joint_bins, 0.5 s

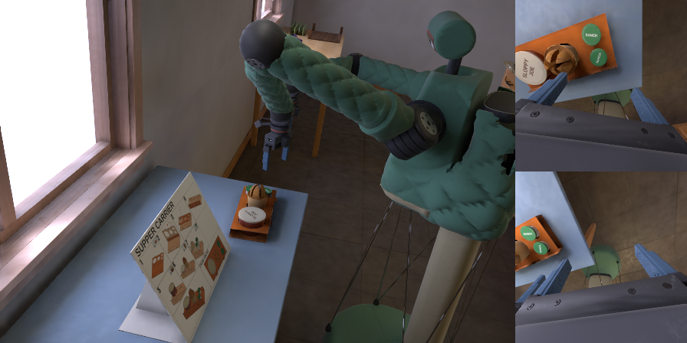R joints 86 28 -88 117 -94 91 -108, 618 39 222, 0 1 -100, 30 -96 -1, 110. L joints -47 136 31 137 94 -52 73, 532 235 185, 0 0 -100, -5 -100 0, 110. Torso joints 704. Base. Camera -243 1596 972, 47 -75 -47, -82 -57 10

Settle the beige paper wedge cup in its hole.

128 128 128 128 128 128 128 255 146 102 110 127 131 117 80 231 128 128 128 128
